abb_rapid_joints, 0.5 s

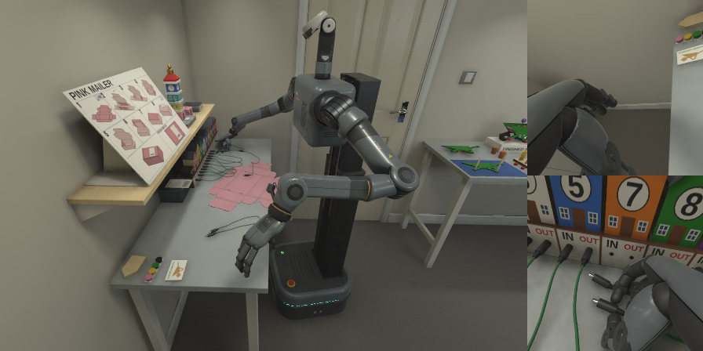R joints -5 60 -8 72 96 -36 -4, 478 -556 -1, 10 46 -88, 94 -34 -7, 5, tips 18 31 107, 25 61 109, 6 44 75, -13 41 67. L joints -36 49 23 127 35 -65 37, 385 525 174, 0 0 -100, -88 -47 0, 96, tips 17 13 122, 29 -106 123, 6 -107 125, -18 -107 121. Torso joints 735. Base. Camera 446 1035 743, -13 -85 -51, -99 15 0
T_ROB_R: MoveAbsJ [-4.8,60.2,-8.0,71.8,96.2,-36.3,-3.9], vmax, fine, tool0;
T_ROB_R: g_MoveTo 5.2;
T_ROB_R: Set_thumb [18.2,30.6,107.3];
T_ROB_R: Set_index [25.2,60.9,109.0];
T_ROB_R: Set_middle [5.6,43.6,75.1];
T_ROB_R: Set_ring [-13.1,40.6,67.1];
T_ROB_L: MoveAbsJ [-35.6,49.4,22.8,127.1,34.8,-65.0,36.9], vmax, fine, tool0;
T_ROB_L: g_MoveTo 96.0;
T_ROB_L: Set_thumb [16.9,12.6,122.0];
T_ROB_L: Set_index [29.1,-106.0,123.5];
T_ROB_L: Set_middle [5.6,-106.9,124.6];
T_ROB_L: Set_ring [-18.0,-107.0,121.0];
Set_torso [735.3];
Set_base [0.0,0.0,0.0];

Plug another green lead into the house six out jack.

T_ROB_R: MoveAbsJ [-4.5,59.9,-8.1,71.3,96.3,-36.4,-4.3], vmax, fine, tool0;
T_ROB_R: g_MoveTo 1.4;
T_ROB_R: Set_thumb [17.1,31.6,107.0];
T_ROB_R: Set_index [24.8,55.0,107.8];
T_ROB_R: Set_middle [5.6,43.6,74.1];
T_ROB_R: Set_ring [-13.3,40.0,66.8];
T_ROB_L: MoveAbsJ [-35.6,49.5,22.7,127.1,34.8,-65.2,37.0], vmax, fine, tool0;
